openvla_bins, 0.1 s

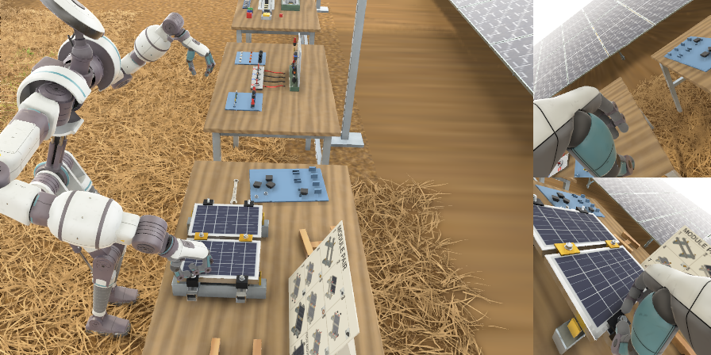R -223 301 1526, -2 83 56, 91 -22 36, 5, tips 25 40 134, 27 77 136, 8 54 93. L -319 -509 2404, -2 82 57, -100 -3 2, 40, tips 21 -28 153, 33 -89 155, 9 -88 155. Base. Camera 1232, 2 -83 -56

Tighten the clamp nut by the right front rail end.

128 128 128 129 104 112 11 128 128 128 128 128 128 128 128 128 128 128 128 128 128 128 85 128 128 128 128 128 128 128 128 128 128 128 128
